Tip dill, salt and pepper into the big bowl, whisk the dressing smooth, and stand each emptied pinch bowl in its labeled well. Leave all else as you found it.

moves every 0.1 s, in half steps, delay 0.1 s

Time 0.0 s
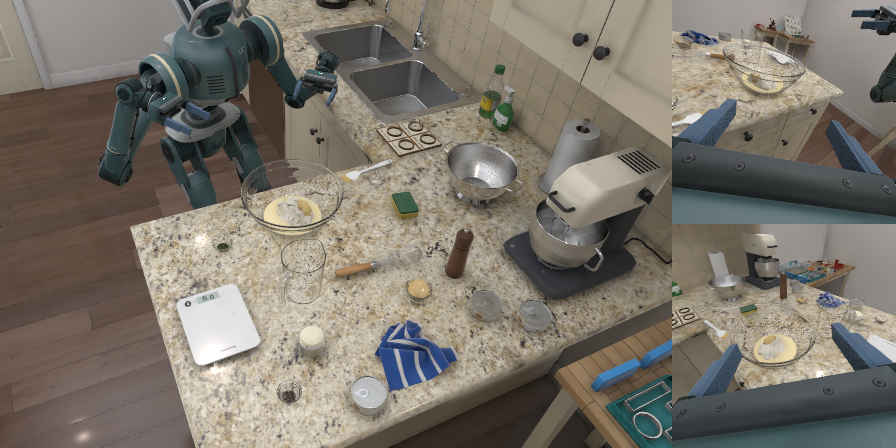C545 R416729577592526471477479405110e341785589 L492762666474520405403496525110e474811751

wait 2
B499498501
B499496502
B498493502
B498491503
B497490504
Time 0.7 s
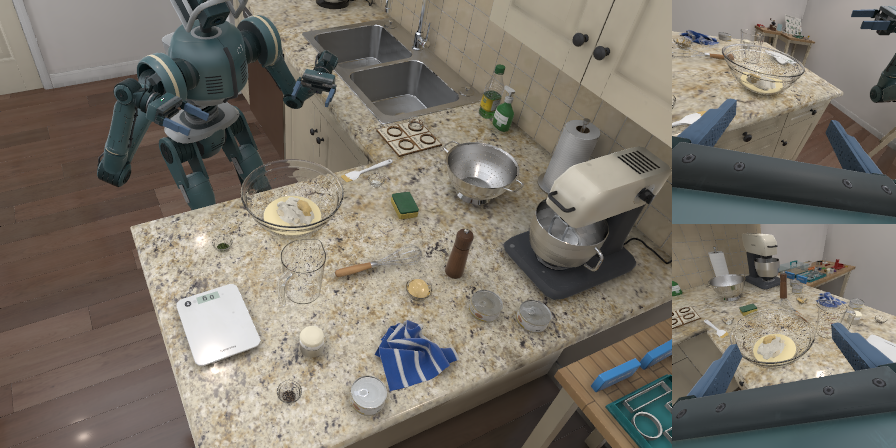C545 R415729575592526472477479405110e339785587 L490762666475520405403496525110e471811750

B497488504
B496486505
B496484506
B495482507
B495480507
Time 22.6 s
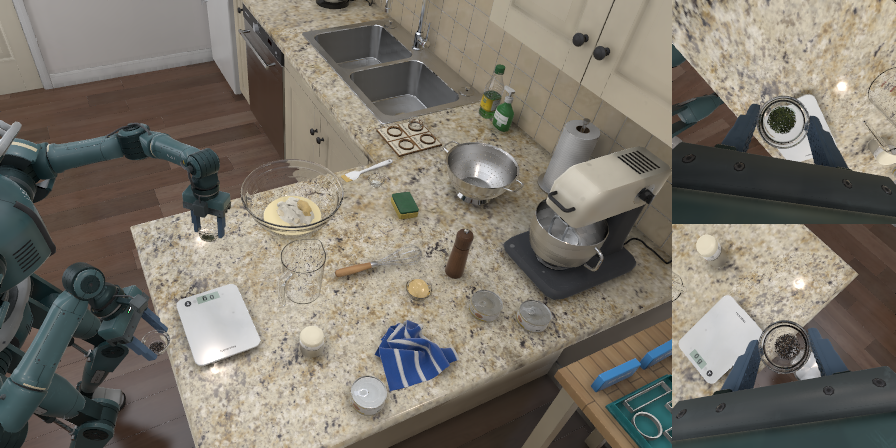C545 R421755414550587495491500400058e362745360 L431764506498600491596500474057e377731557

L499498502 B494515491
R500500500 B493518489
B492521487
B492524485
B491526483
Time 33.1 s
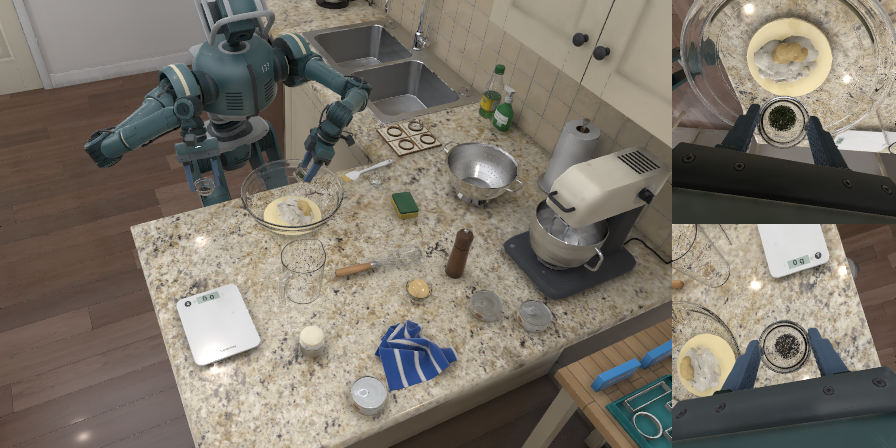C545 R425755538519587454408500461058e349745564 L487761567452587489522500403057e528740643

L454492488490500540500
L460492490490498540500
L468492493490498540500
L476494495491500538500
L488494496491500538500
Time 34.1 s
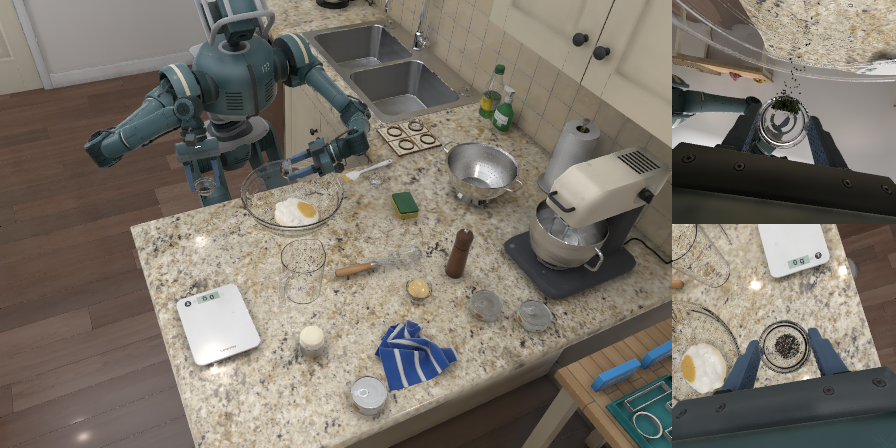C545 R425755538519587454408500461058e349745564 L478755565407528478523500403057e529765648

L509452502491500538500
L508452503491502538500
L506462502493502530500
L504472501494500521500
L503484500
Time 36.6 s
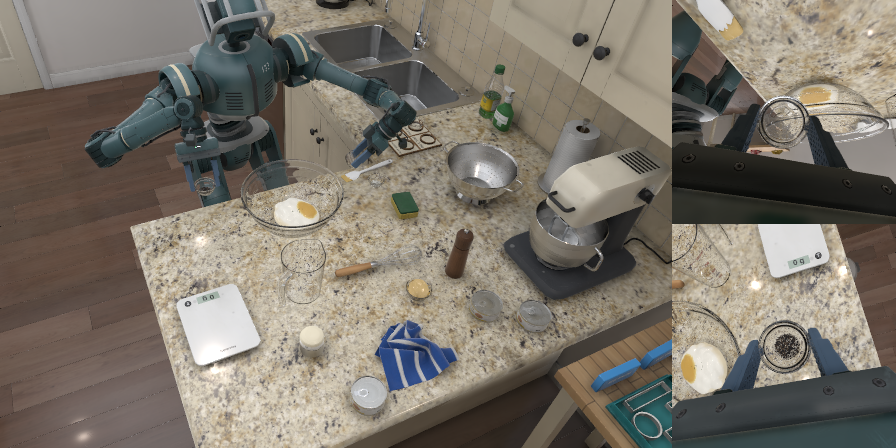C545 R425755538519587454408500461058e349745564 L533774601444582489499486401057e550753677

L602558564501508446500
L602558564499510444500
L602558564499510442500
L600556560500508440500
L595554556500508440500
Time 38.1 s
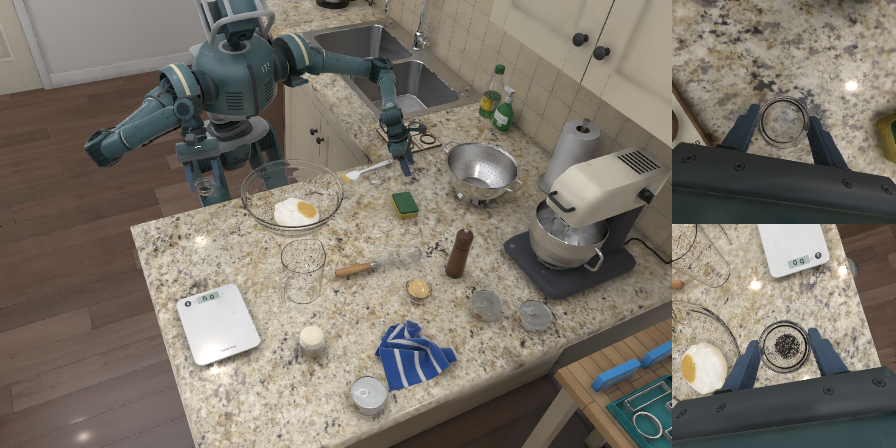C545 R425755538519587454408500461058e349745564 L581803630541591489475500403057e553754711

hold
hold
hold
hold
hold
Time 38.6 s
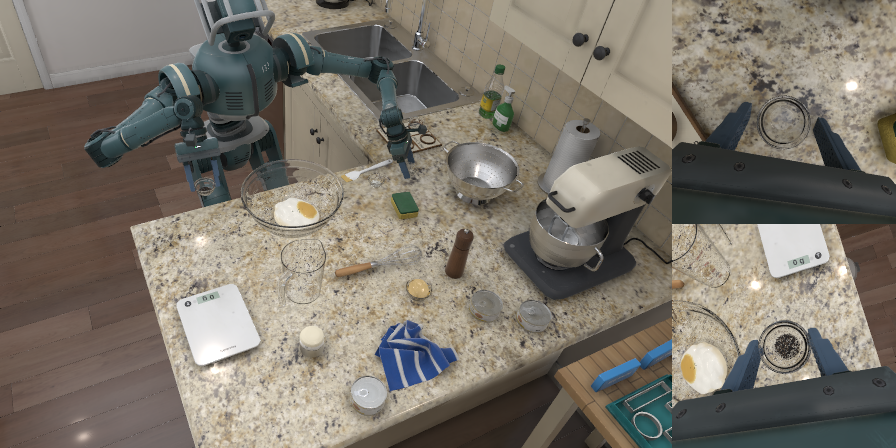C545 R425755538519587454408500461058e349745564 L581803630540591489475500403076e553754711

L500476500
L494452498
L471440486500506500500
L443444473502512501506
L419458462502516501500
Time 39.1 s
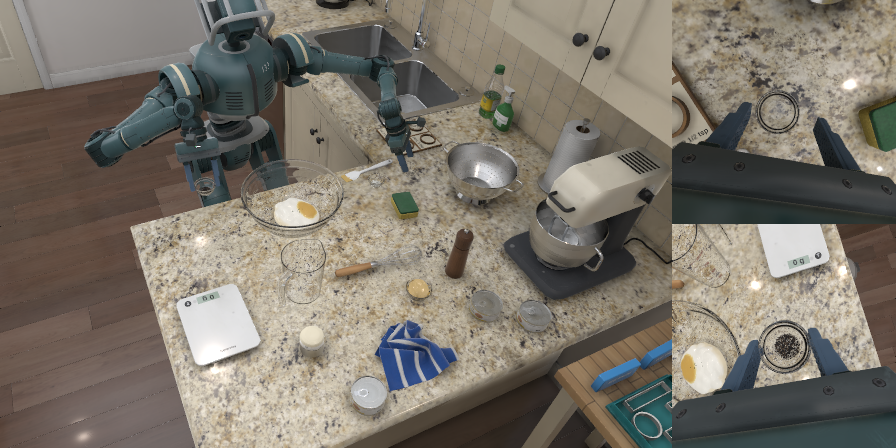C545 R425755538519587454408500461058e349745564 L577794628540591488472500404076e553752710

L403474456500516503500
L402484454500514503500
L408486456502512501500
L428488466502510501500
L450490477500508503500
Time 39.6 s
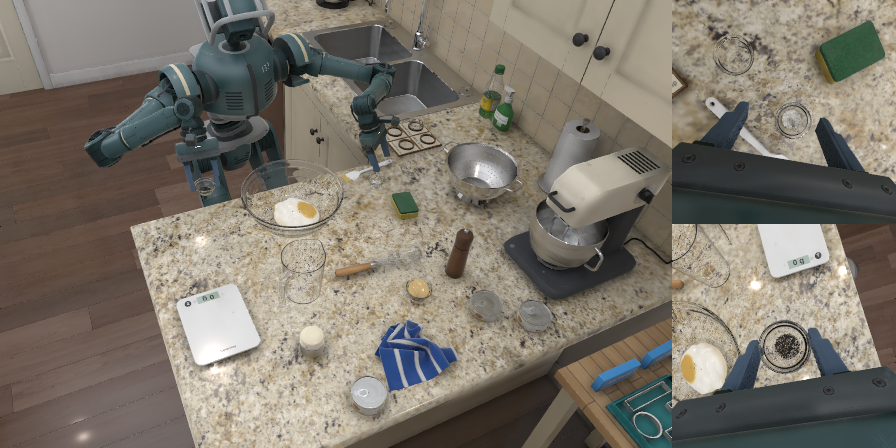C545 R425755538519587454408500461058e349745564 L552787616537592484459500409082e553753697

L474494488
hold
hold
hold
L508524499500500500494
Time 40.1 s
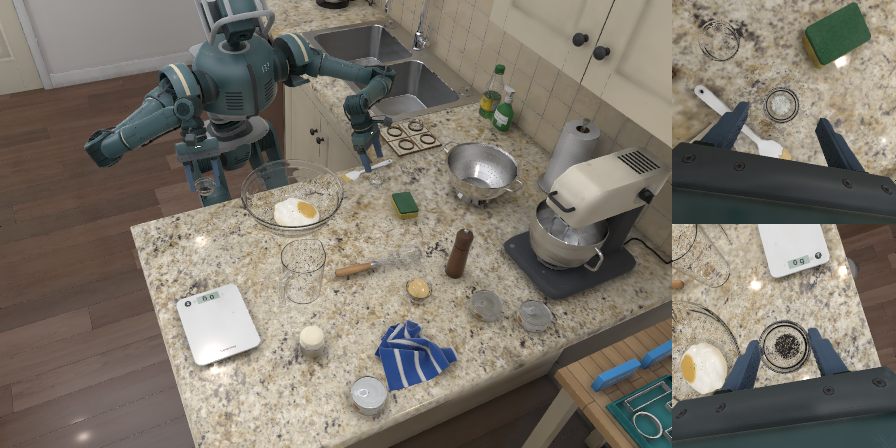C545 R425755538519587454408500461058e349745564 L547786614535592483457500410082e553753692

L515548496
L516560495
L514556495
L510544497
L507532498
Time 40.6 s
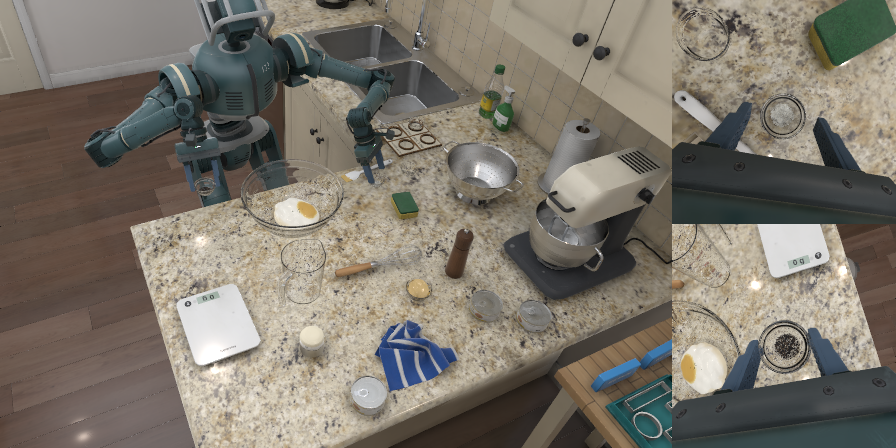C545 R425755538519587454408500461058e349745564 L551799613535592483457500410076e552758694

L504520498
L503512500500500500460
L500508500500500500460
L500504500500500500460
L500502500500500500460
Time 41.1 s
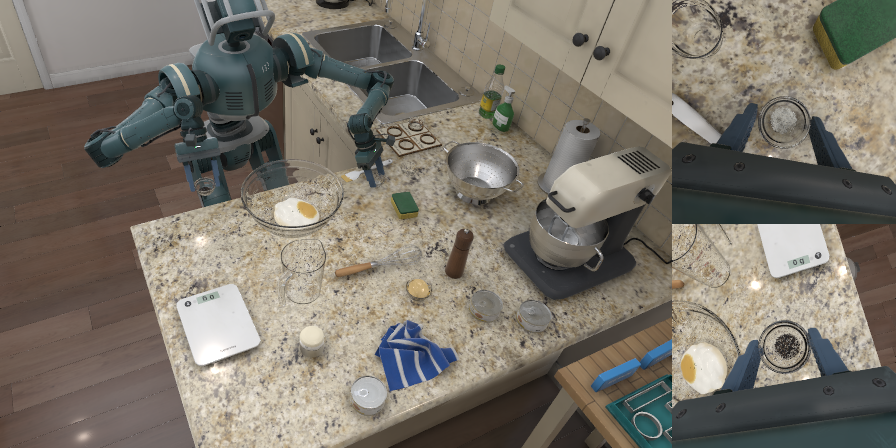C545 R425755538519587454408500461058e349745564 L552803613535592483457500410057e552759694

L500500500500500500490
L500500500500500500490
L500500500500500500490
hold
hold
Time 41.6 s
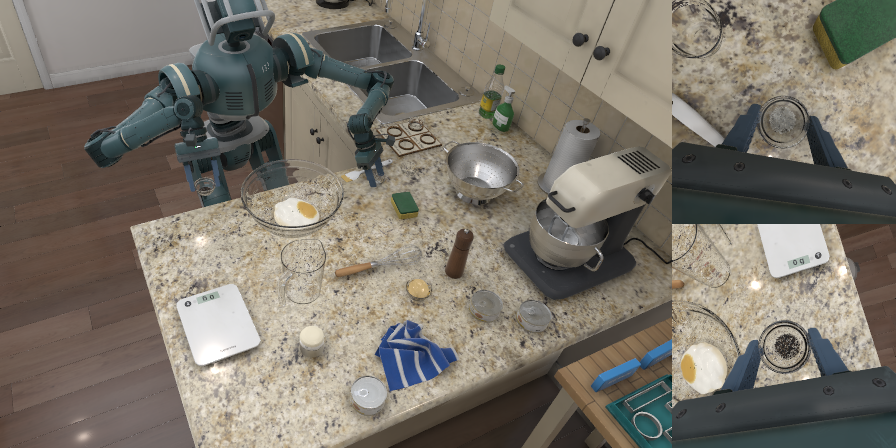C545 R425755538519587454408500461058e349745564 L552803613535592483457500410056e552759694

L500474500
L502446494500498503500
L502430467502488511500
L498428436503478520500
L486430415503470522500
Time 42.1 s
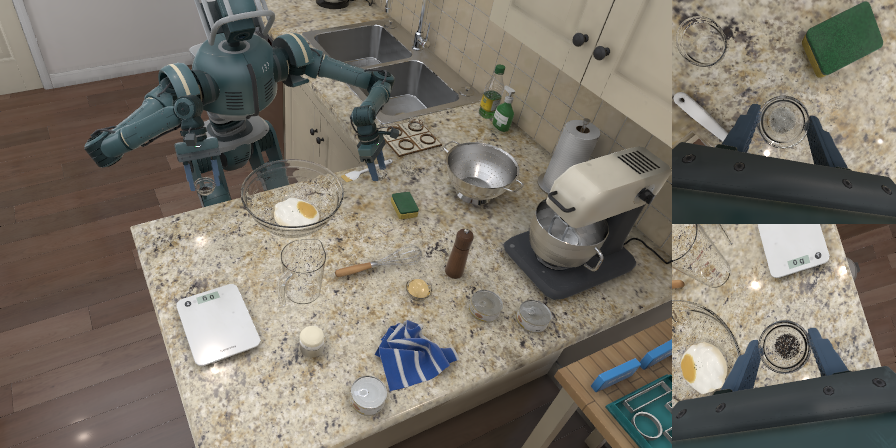C545 R425755538519587454408500461058e349745564 L552792608531594486463498407057e552756690

L469432407504466525500e470450386
L446436412502466527500e466424398
Re500500500 L429436422502468527500e460418413
L412440434502468524500e457426428
L402446444502468524500e454446438
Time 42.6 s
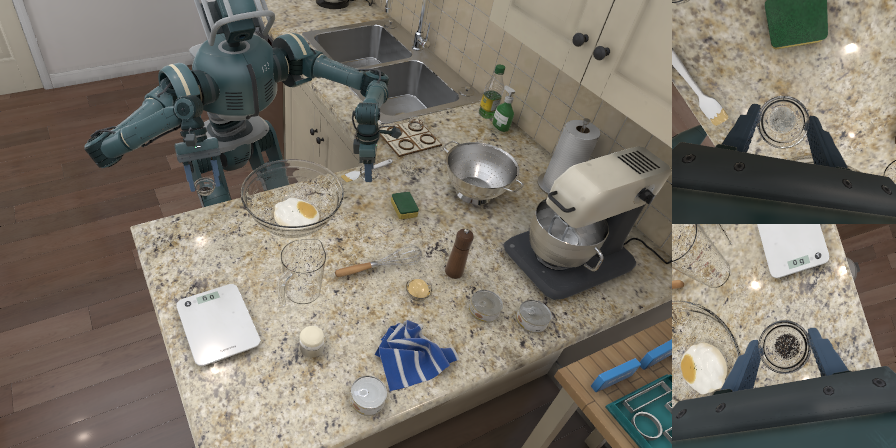C545 R425755538519587454408500461058e349745564 L538774585510599495493496400057e544741662

L396454452502470524500e451462439
L398462456502472524500e452468447
L421472461502476521500e460476460
L450484470501482516500
L478494483501490508500
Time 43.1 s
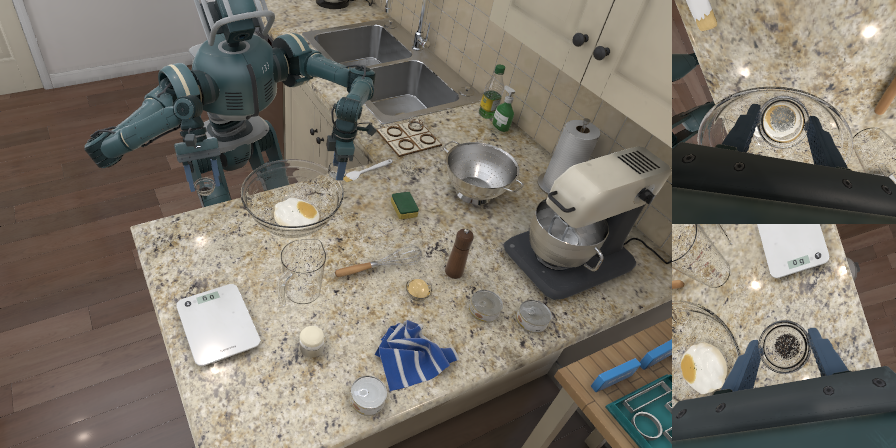C545 R425755538519587454408500461058e349745564 L513764573489599498520500402057e530730646

hold
hold
hold
hold
hold
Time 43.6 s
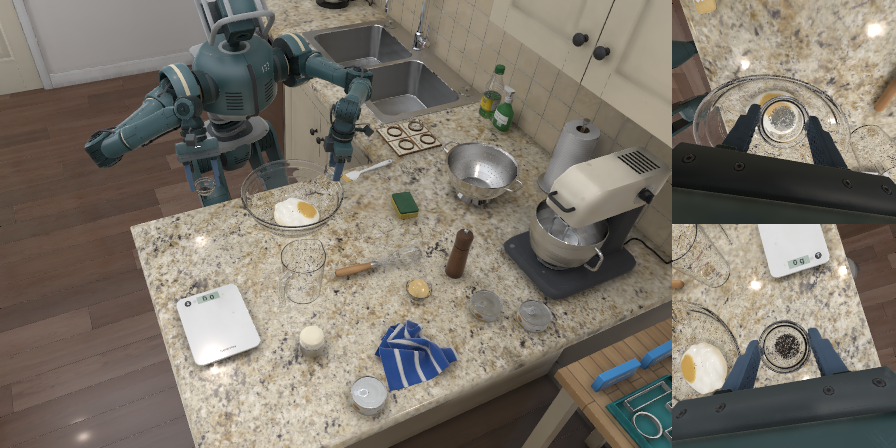C545 R425755538519587454408500461058e349745564 L512763572488599498521500402056e529730645

L478498496498500509500
L454496491496500519500
L434494485493500530500
L423492483491500536500
L422490484491500538500
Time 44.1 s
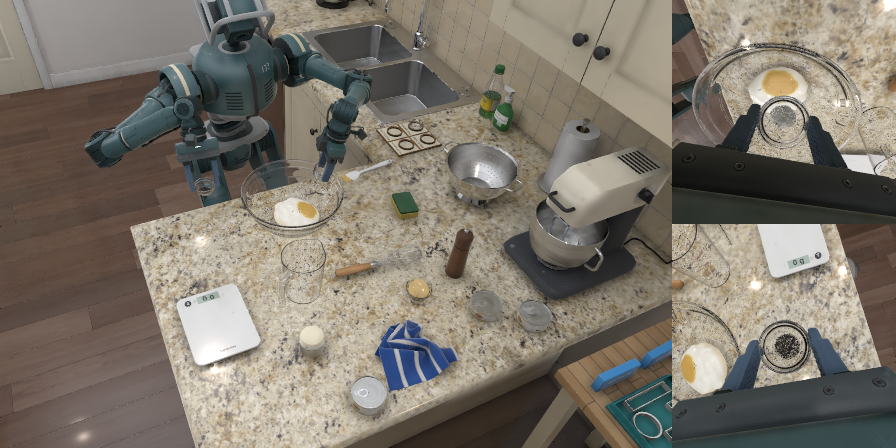C545 R425755538519587454408500461058e349745564 L500762569469595493521500402057e529733644

L426490485492500541500
L434492485492500541500
L442492487490500540500
L451492489490500540500
L457492491492500541500
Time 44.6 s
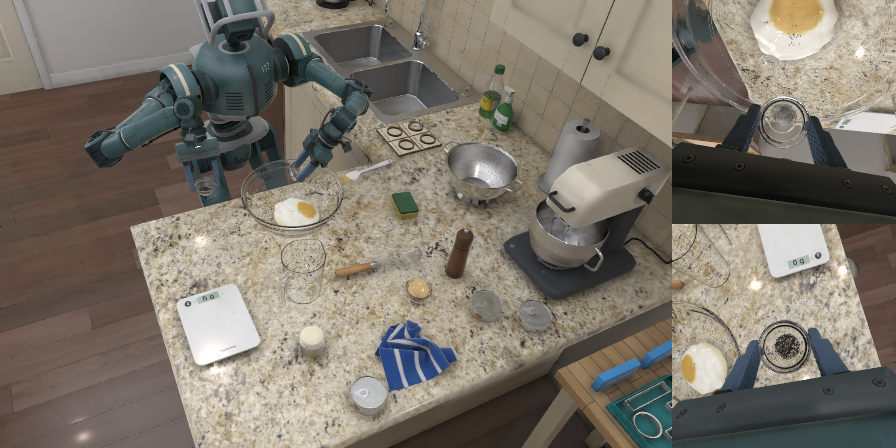C545 R425755538519587454408500461058e349745564 L482760566437576486521500402057e529743643

L466494492492500541500
L476494495491500538500
L487494498491500538500
L496492499490500540500
L504488501492500541500
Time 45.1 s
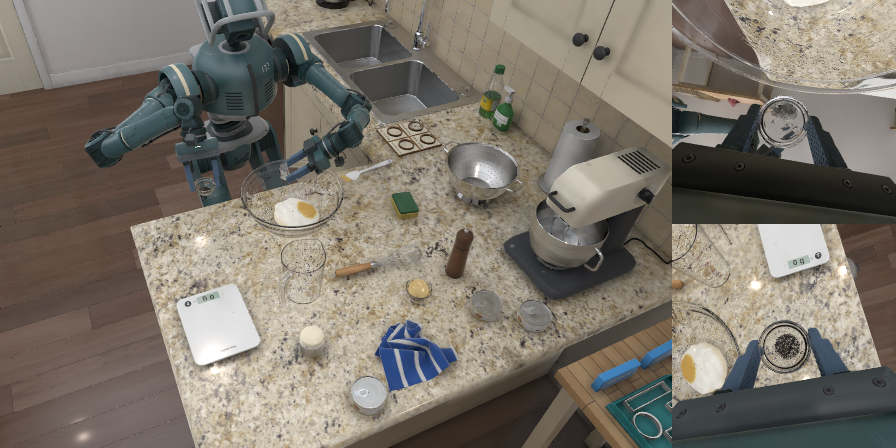C545 R425755538519587454408500461058e349745564 L477758564414547481521500402056e530757646

L509480502493500540500
L509466502491500538500
L509456502490500540500
L509450502491500538500
L509452502493500537500
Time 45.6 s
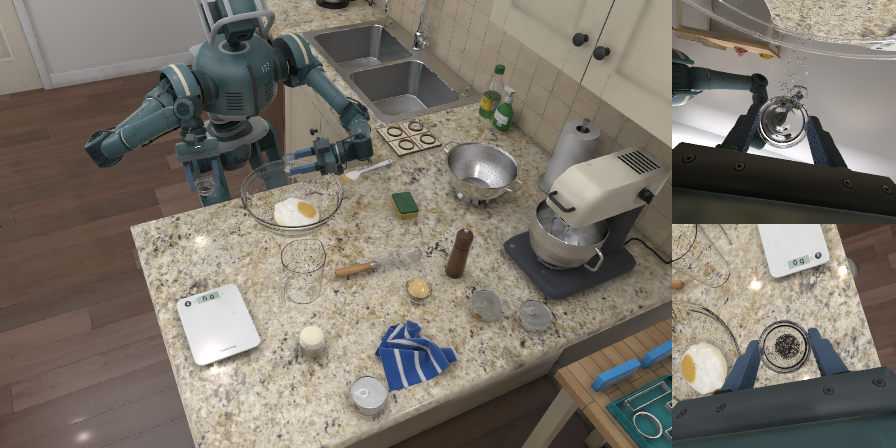C545 R425755538519587454408500461058e349745564 L479750565403514479521500402056e529765648

L506460502495500531500
L504474501495500524500
L502486501
hold
L500498500
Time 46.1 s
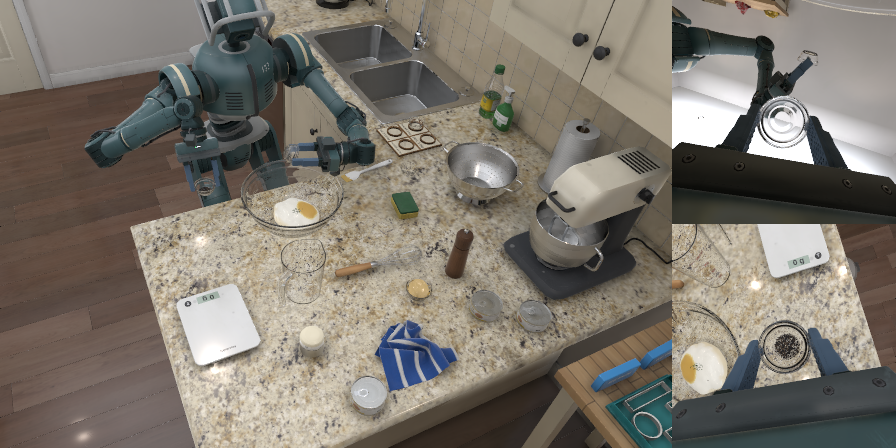C545 R425755538519587454408500461058e349745564 L480743565403493479521500402056e527769648

L500500500500500500500
R503500500 L502500501
R514502495506508499500e516492492 L510504513499502492500
R527506490511518498500e535486483 L524510525496504482500e519488512
R544510475516528499500e555480476 L542516541493508470500e528480516
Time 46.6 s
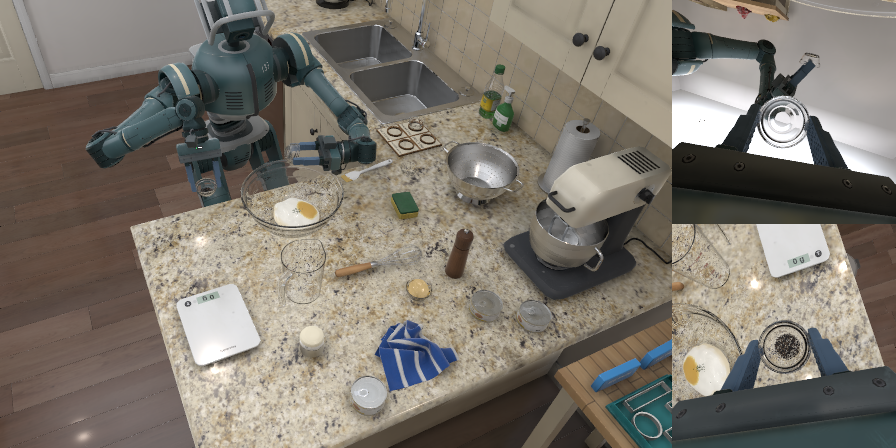C545 R427755537518588456407501464058e350745563 L482743567402497480520498402056e527769649

R555512459521534498500e569474474 L553522552493512460500e519488512
R561512455524540498500e575466476 L562522561490514453500e543456529
R561512461524542498500e576464482 L565526566488514449500e553448542
R564512478524542498500e577462487 L571526568488514446500
R567512497525542496500e576462492 L571526565489514447500
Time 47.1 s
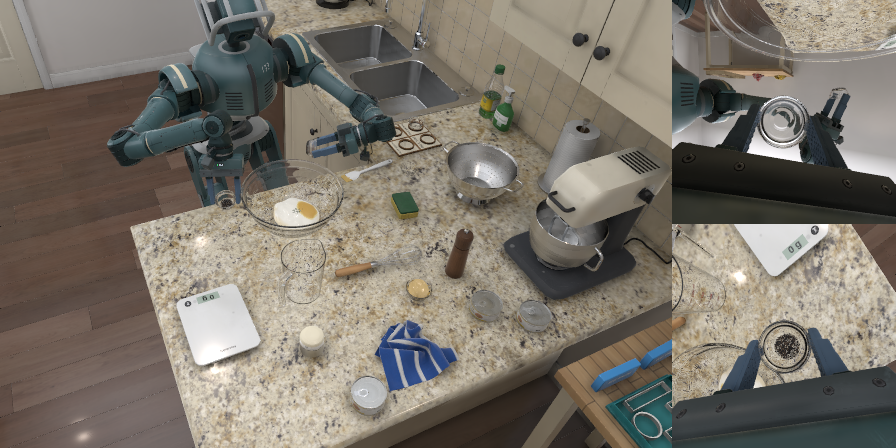C545 R442759528505596471400505499058e369737557 L497749582407535488506483402056e537761656

R568512519524542495500e572464497 L571524563489514447500
R570512537522542497500e568466503 L571524563489514447500e535454551
R571512545524540498500e565468506 L571524563489514447500e537446560
R568510543522536497500e562476507 L573520562488514449500e539438569
R553508529517528498500 L573520562488514449500e530446570
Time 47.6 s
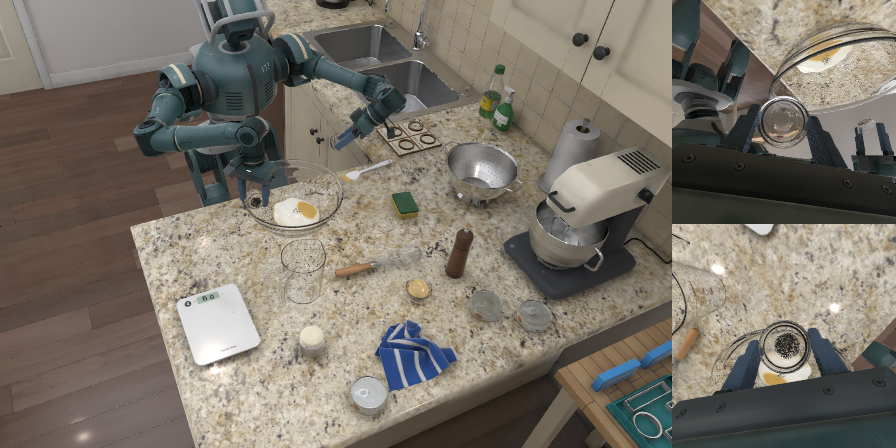C545 R462763536500600494409502541058e391727557 L519756601437577493481476405056e549745673

R536504515512520497500 L572520561489514447500
R518502506507510498500 L573520559489514447500e518462573
L576518559489514447500
R500500500500500500500 L577514560488514449500
L577514560488514449500
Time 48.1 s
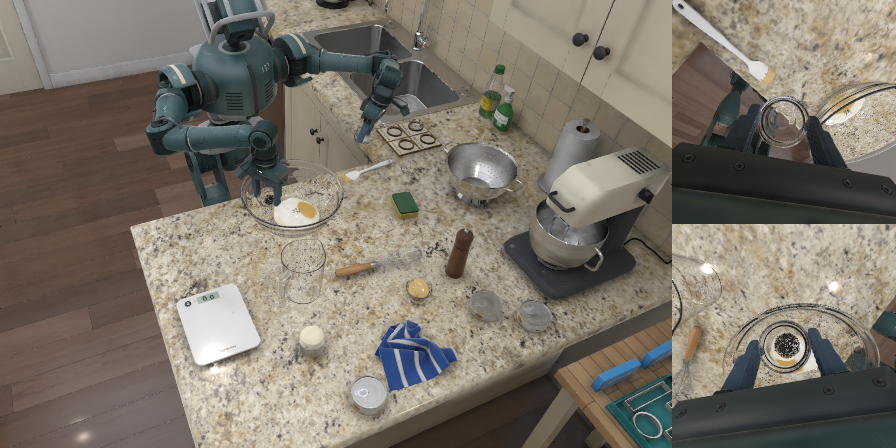C545 R467763538500600500413501549058e396727558 L539761617480597489458481411056e554737692

R500500500 L577514560489514447500
L577512560489514447500
L571510555490512453500
L563510549491510458500
L549506539494508468500
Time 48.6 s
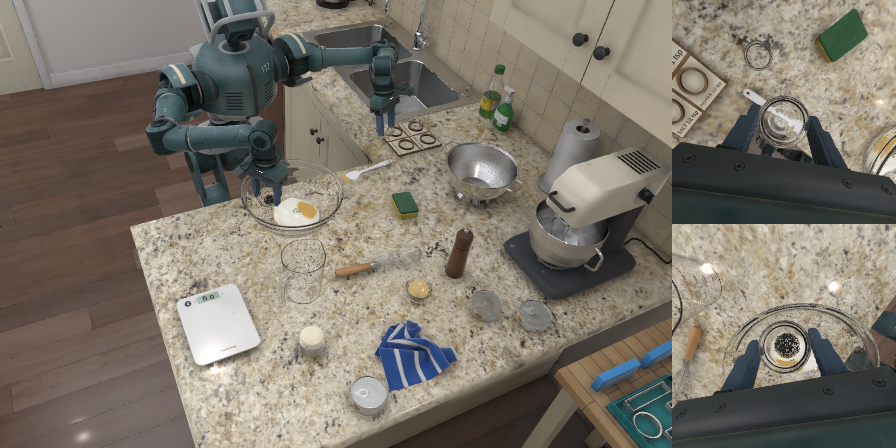C545 R467763538500600500413500549058e396727558 L559764632523595479442496418056e553739714

L532504527496506479500
L516502512
L505500504500500497500
hold
L500500500
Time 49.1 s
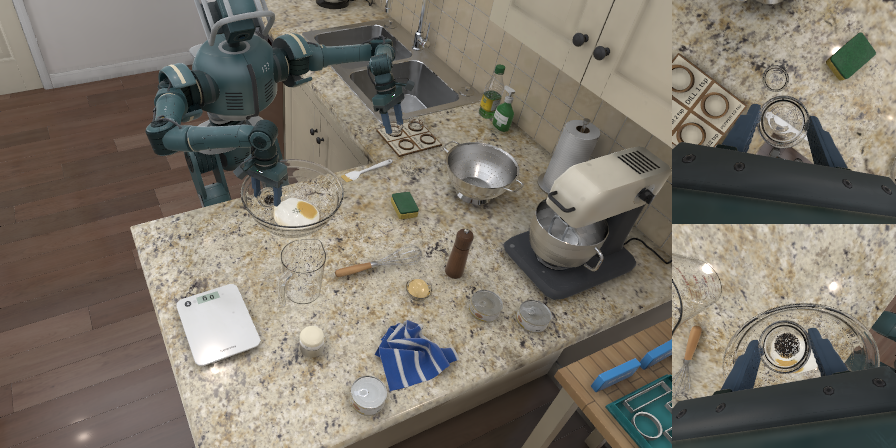C545 R467764538500600500413500549058e396727558 L563765636531592477440500420056e552739720

R502500504503500500500
R510498520508500496500
R523496540516500492500
R533494559525500486500
R537494570532500481500
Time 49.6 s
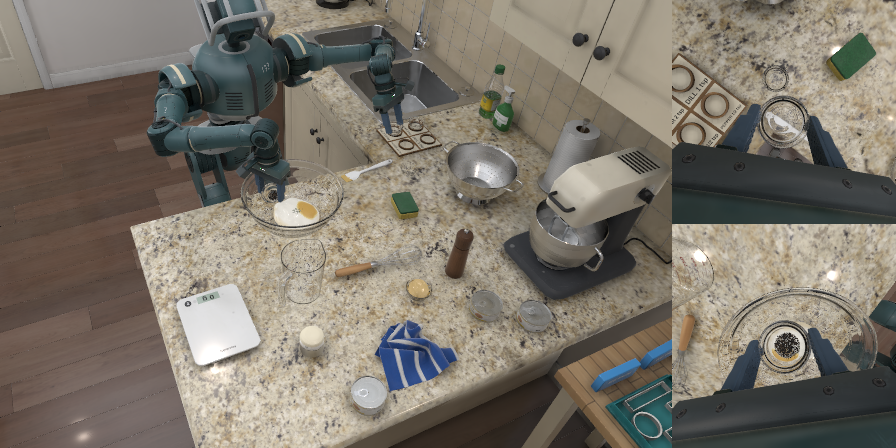C545 R470763544504600508413500549058e397728558 L563765636531592477440500420056e552739719

R537492570536500479500
R535492566536500479500
R535494561536500479500
R529494554536500479500
R525494546536500479500
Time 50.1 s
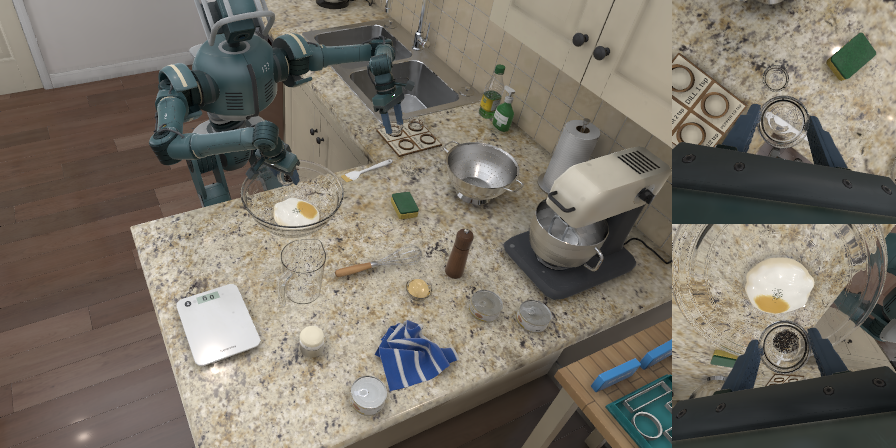C545 R480761562522589539413500550058e397734557 L563765636531592477440500420056e552739719

R521494538536500479500
R517494530536498479500
R513494522536498479500
R508496513536500479500
R502494504536500479500
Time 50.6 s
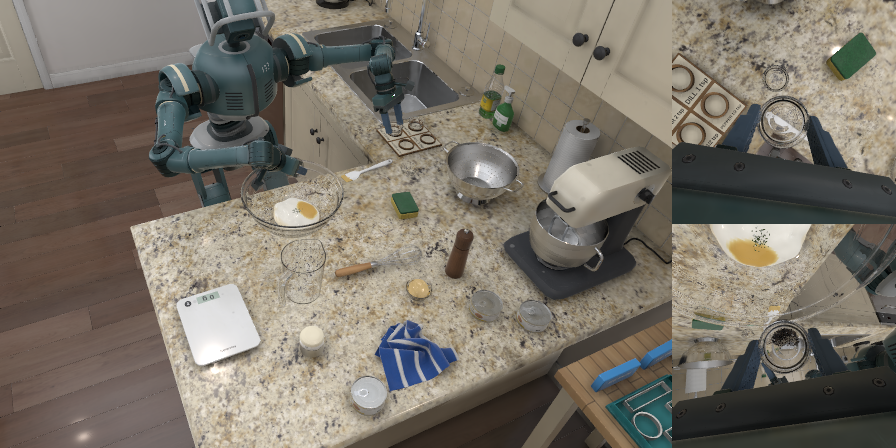C545 R484759571537566565413500549058e396744557 L563765636531592477440500420056e552739719

R497490498536500479500
R496484495536500479500
R495472494534500481500
R496460492534500481500
R495446494534498481500
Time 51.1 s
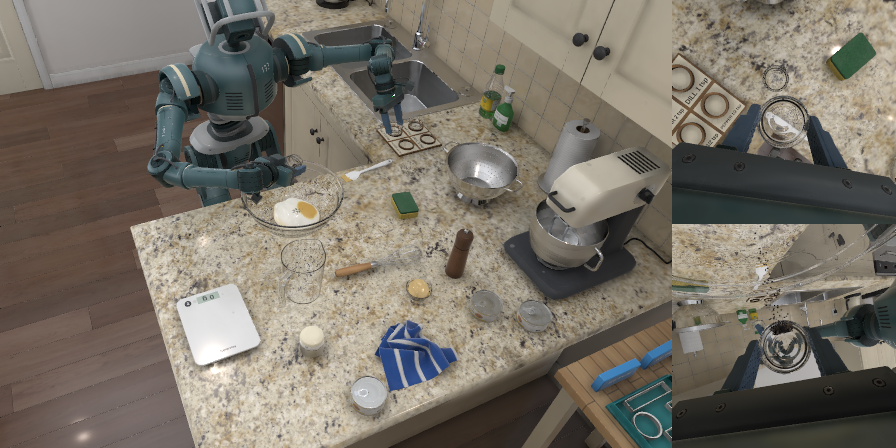C545 R484754570547534582413500550058e393755557 L563765636531592477440500420056e552739719

R496438495533498479500
R496444495528500483500
R498460496520500490500
R498478499509500494500
hold
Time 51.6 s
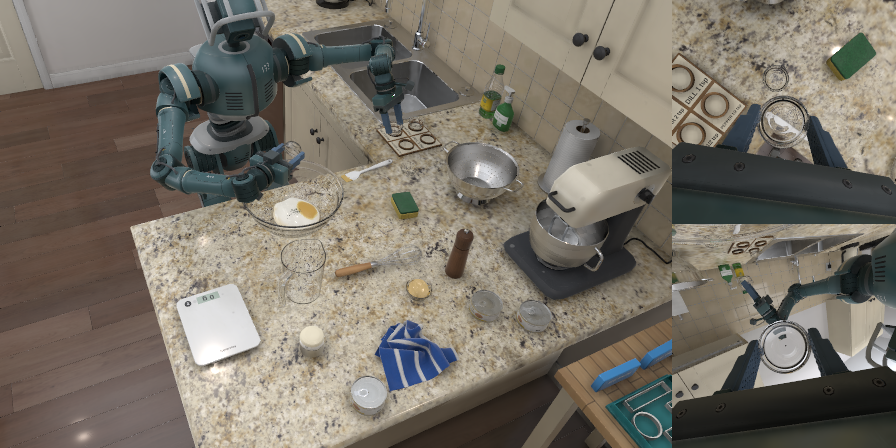C545 R483741568549506587413500550058e394759558 L563765636531592477440500420056e552739719

hold
hold
hold
hold
hold
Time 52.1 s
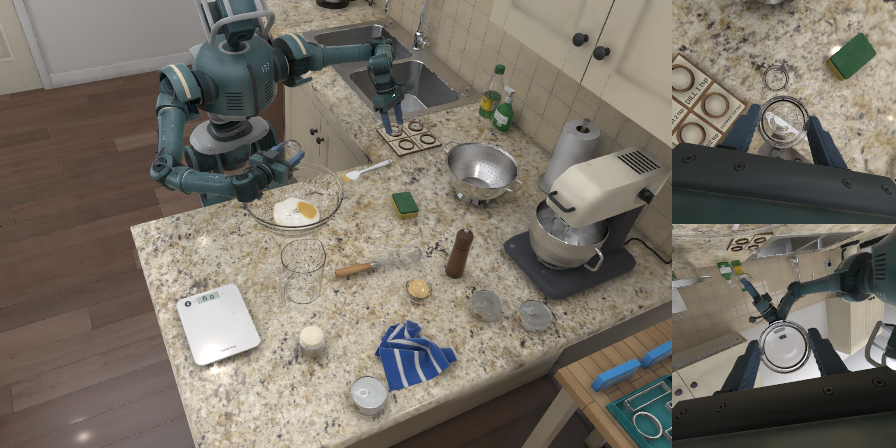C545 R483741568550506587413500550058e394759558 L563765636531592477440500420056e552739719

hold
hold
hold
R500498500 L500498500
R500488500e500488500 L500488500e499484504
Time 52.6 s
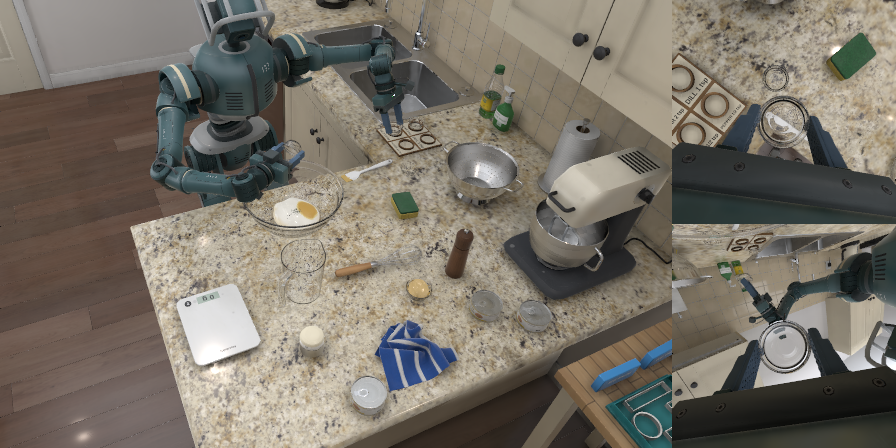C545 R483741568550506587413500550058e394759558 L563765636531592477440500420056e552739719

R500472500e500472500 L500472500e499468504
R500458500e500460500 L500456500e499460502
R500452500e503458500 L500452500e501460498
R500456500e502460501 L500456500e500462500
R500468500e499464502 L500468500e499462504
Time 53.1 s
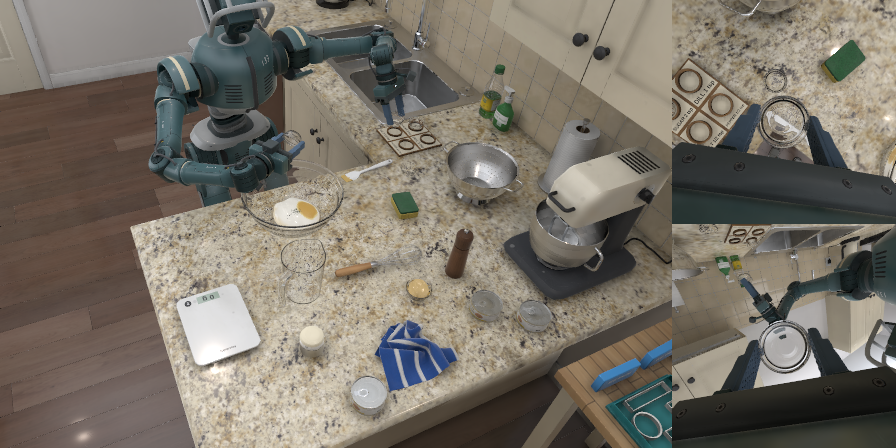C545 R483731568550506587413500550058e394751558 L563755636531592477440500420056e552732719

R500484500e499480502 L500484500e502474504
Re497492500
hold
hold
hold
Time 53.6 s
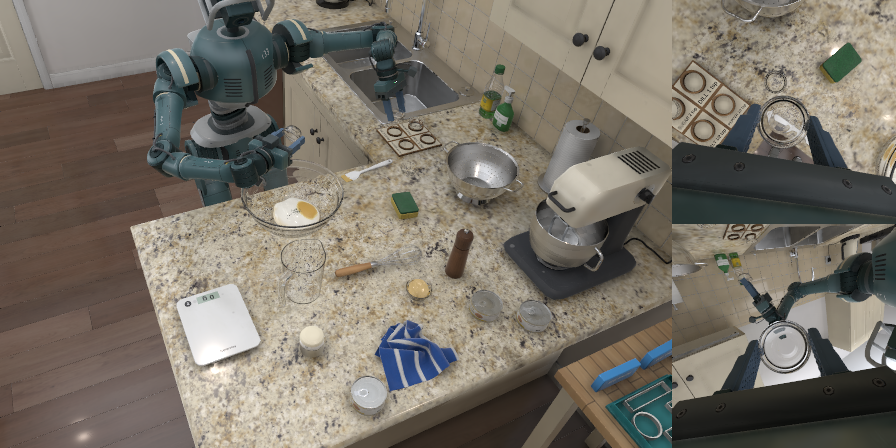C545 R483728568550506587413500550058e394746558 L563753636531592477440500420056e552726720

hold
R500500500 B501500506
B502500517
B503500531
B504500543
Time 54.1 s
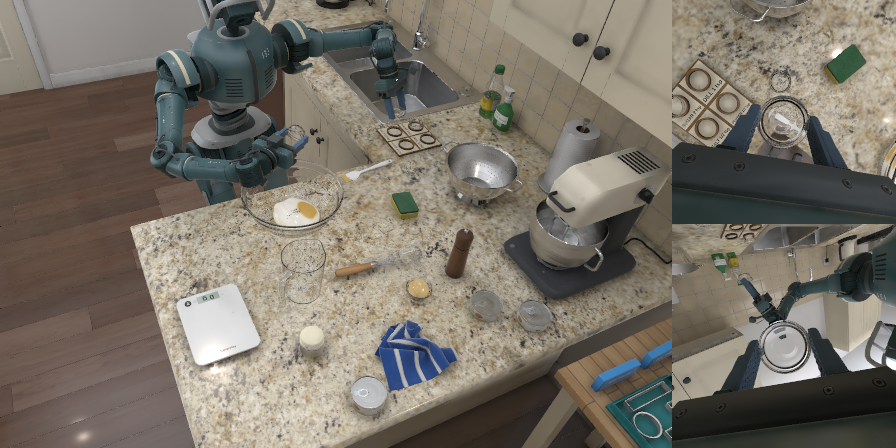C545 R487728570547506588412500547058e397746557 L565752640532592478443500418056e551726722

B506500554
B507500563
B507500570
B507500574
B508500576
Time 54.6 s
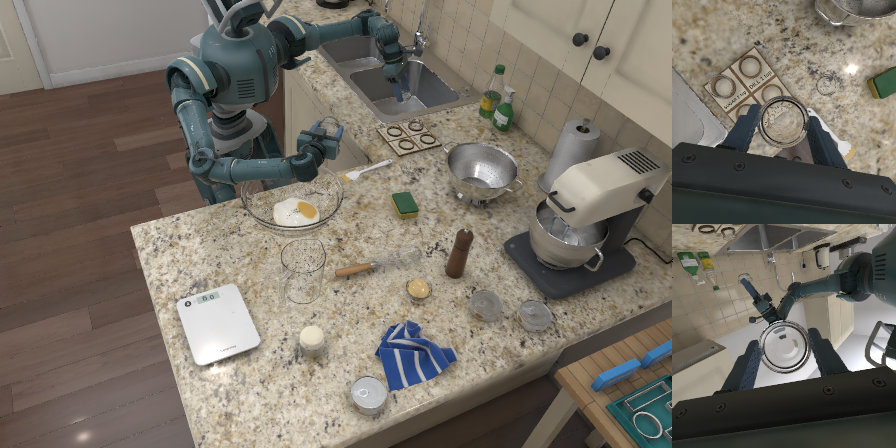C545 R511728584526506596403500526058e424746552 L571752670536592486463500407056e541726745

B508500576
B508501573
B507501567
B506500558
B505500549
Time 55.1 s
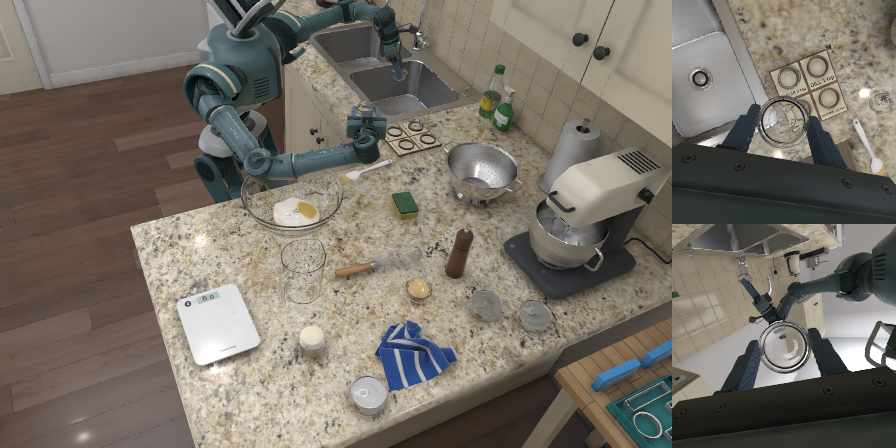C545 R537728610497506600400500497058e466746555 L570753710539592496491500400056e517726775

B504500537
B502500525
B501500511
hold
hold
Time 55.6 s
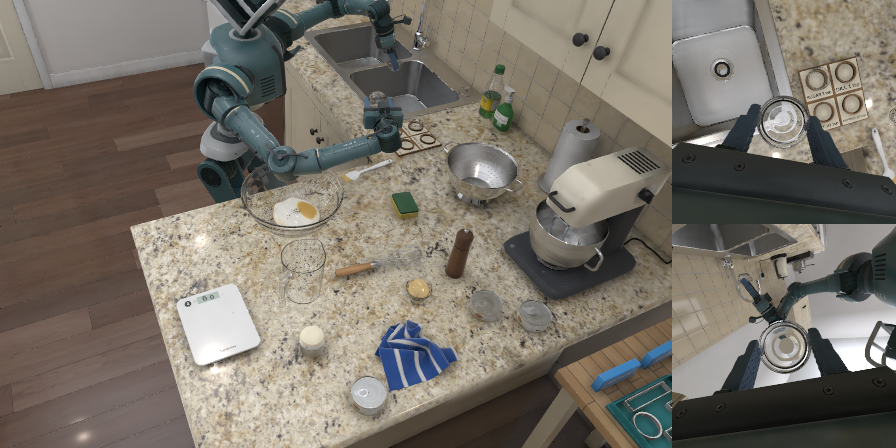C545 R543728619489506599401500489058e477746558 L568752721539592499499500400056e510726782

R500500500502500501500
hold
hold
hold
R500512500492498494500
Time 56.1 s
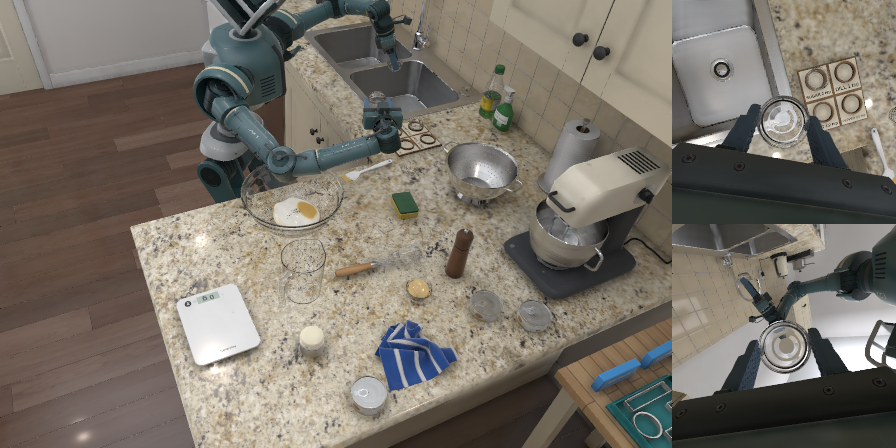C545 R543728619489505599401500489058e476746558 L568752720539592499499500400056e510726782

R498528499484494488500
R498546499473488480500
R498564499463484473500
R498578496455482467500
R499586492450482463500
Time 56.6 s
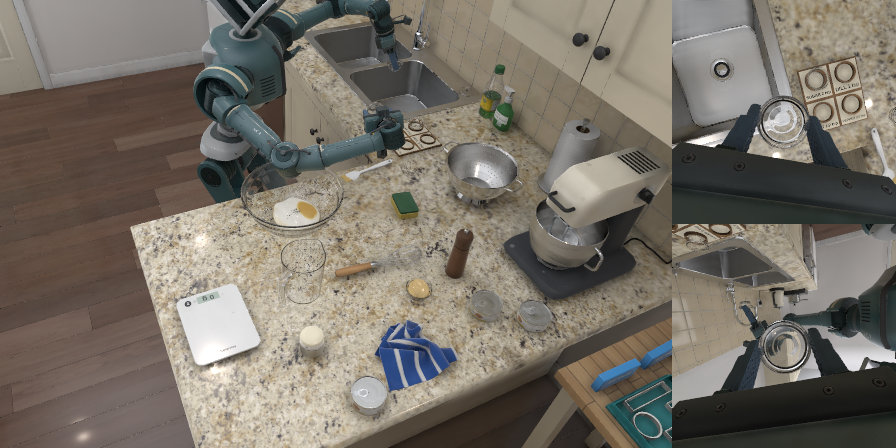C545 R542740618483530594403514478058e479743559 L568752720539592500499500400056e510726782

R502588491449482462500
R502590491449480462500
R503588490449480462500
R504586488449480462500
R506586489449482462500
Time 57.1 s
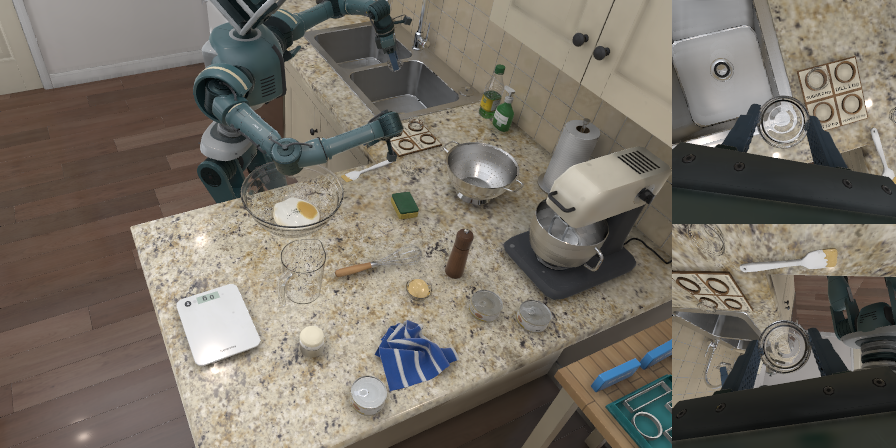C545 R542764616487574566419530450058e479740559 L568752720539592500499500400056e510726782

R507584488449482462500
R507580488449480462500
R508576486449480462500
R510570487449480462500
R510564487449482462500
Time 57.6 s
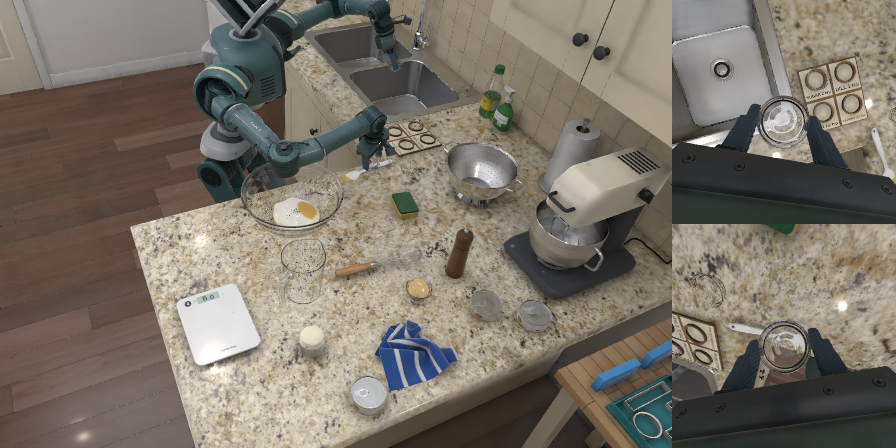C545 R544788613514597519444524421058e477740557 L568752720539592500499500400056e510726782

R510558487450482463500
R510550487453482465500
R510538490460484470500
R508528493468488476500
R505524496479492484500
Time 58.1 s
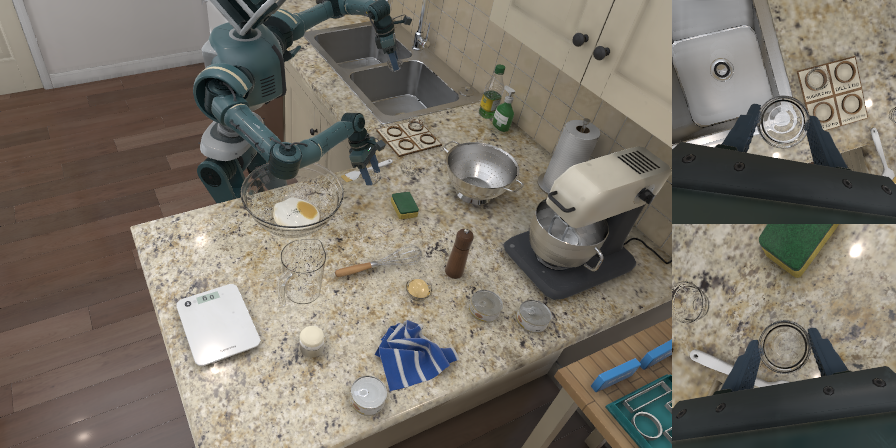C545 R546799610540591488461506408058e477742557 L568752720539592500499500400056e510726782

R502524497489496492500
R501520498494498495500
R501516498
R500510500498500499500
R500504500498500499519
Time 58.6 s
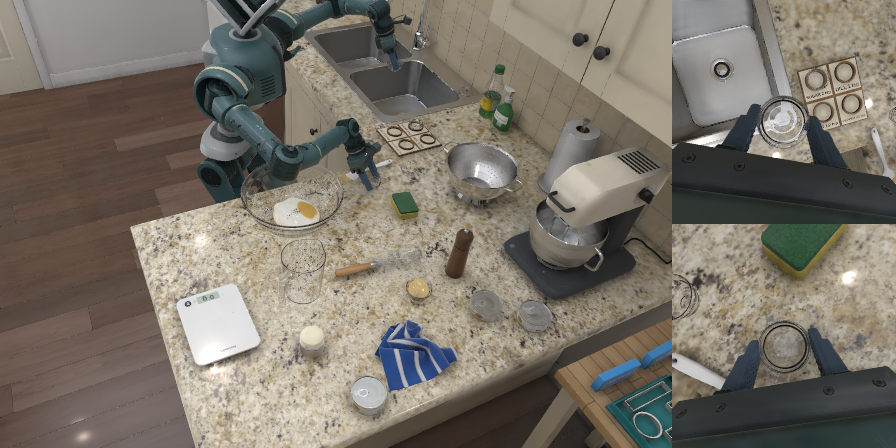C545 R547805610546587482464500407058e478745559 L568752720539592499499500400056e510726782

R500502500500500500500
hold
hold
hold
hold
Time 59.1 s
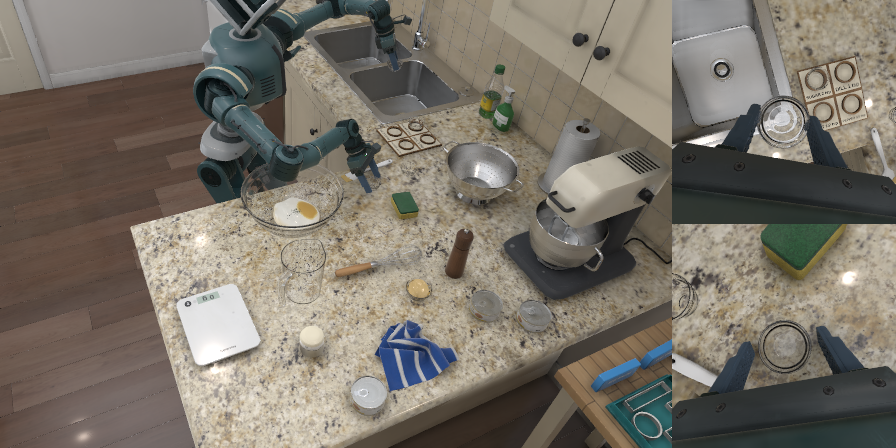C545 R547805610547587482464500407077e478745559 L568752720539592500499500400056e510726782

R498470499
R496442492500498503500
R491436456500488507500
R482446414500476513474
R476456388501472516500e419458435
